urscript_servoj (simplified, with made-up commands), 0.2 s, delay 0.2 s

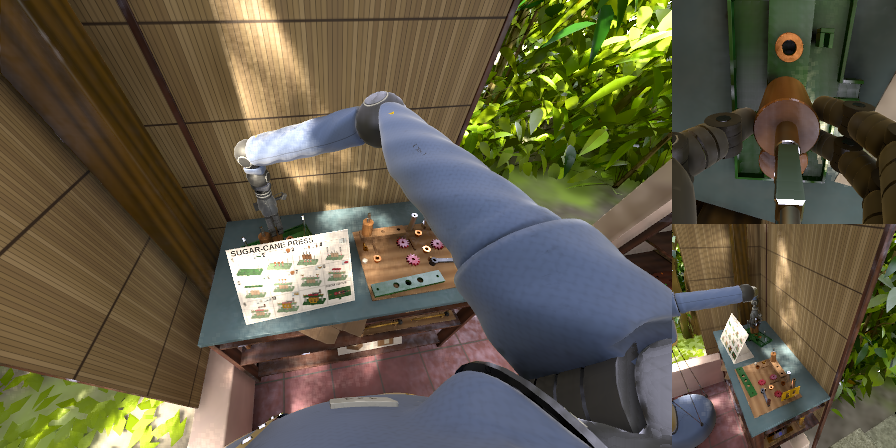R joints 92 4 -113 72 -69 8 -37, 853 98 146, 1 -1 -100, -96 -27 0, 41, tips 0 -32 177, 15 32 178, -15 31 178. Torso joints 866. Base. Head -13 46. Camera 139 -20 862, 68 -15 -72, -22 -98 0
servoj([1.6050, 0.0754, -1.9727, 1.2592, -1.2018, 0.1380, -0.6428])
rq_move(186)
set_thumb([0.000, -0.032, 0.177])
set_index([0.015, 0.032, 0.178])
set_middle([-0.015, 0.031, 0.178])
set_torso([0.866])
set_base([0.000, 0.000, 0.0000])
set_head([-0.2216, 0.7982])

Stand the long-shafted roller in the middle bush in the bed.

servoj([1.5955, 0.0761, -1.9735, 1.2566, -1.1975, 0.1317, -0.6367])
rq_move(211)
set_thumb([0.000, -0.018, 0.172])
set_index([0.015, 0.020, 0.175])
set_middle([-0.015, 0.019, 0.175])
set_head([-0.2193, 0.7984])
